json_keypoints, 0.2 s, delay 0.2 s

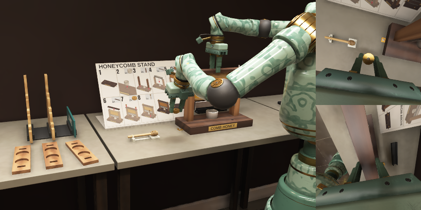R 478 -26 269, 0 0 -100, 87 -50 0, 40. L 506 246 133, 29 -17 -94, -51 -86 0, 31. Base. Camera -179 1292 509, 57 -77 -28, -80 -60 2
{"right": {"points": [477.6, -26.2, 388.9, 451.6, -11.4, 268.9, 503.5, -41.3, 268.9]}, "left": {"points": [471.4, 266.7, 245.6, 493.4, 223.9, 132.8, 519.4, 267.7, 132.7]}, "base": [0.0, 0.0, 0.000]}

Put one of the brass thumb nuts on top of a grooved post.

{"right": {"points": [477.5, -26.5, 388.4, 442.3, -6.6, 268.4, 512.3, -47.0, 268.4]}, "left": {"points": [471.2, 266.6, 246.0, 495.8, 228.0, 133.2, 516.6, 263.5, 133.1]}, "base": [0.0, 0.1, 0.000]}
